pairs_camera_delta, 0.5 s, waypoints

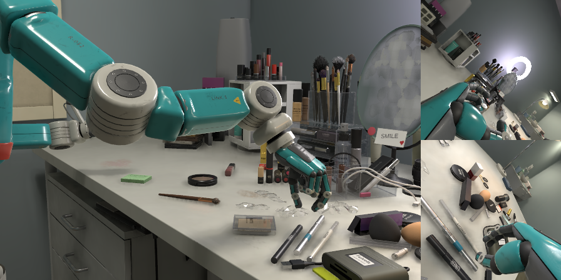R 144 94 664, 0 99 17, 91 7 -41, 14, tips 10 19 83, 16 43 83, 4 43 83, -6 26 42, -14 26 38. L -204 -53 1029, 73 -17 -67, -66 12 -74, 24, tips 10 -7 72, 10 -54 73, 4 -29 49, -7 -26 43, -14 -26 39. Camera 1008, 0 -99 -16

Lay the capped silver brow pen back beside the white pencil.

R: position x=-9 y=-14 z=-23 rotation rx=-0.1 ry=+0.0 rz=+0.1 grip=+1 thumb thumb_x=+0 thumb_y=+0 thumb_z=+0 index index_x=+0 index_y=+0 index_z=+0 middle middle_x=-1 middle_y=+0 middle_z=+0 ring ring_x=+0 ring_y=+0 ring_z=+2 little little_x=+0 little_y=+0 little_z=+1 | L: position x=+0 y=+0 z=+0 rotation rx=+0.0 ry=+0.0 rz=+0.0 grip=+1 thumb thumb_x=+0 thumb_y=+0 thumb_z=+0 index index_x=+0 index_y=+0 index_z=+0 middle middle_x=+0 middle_y=+0 middle_z=+0 ring ring_x=+0 ring_y=+0 ring_z=+0 little little_x=-1 little_y=+0 little_z=-1
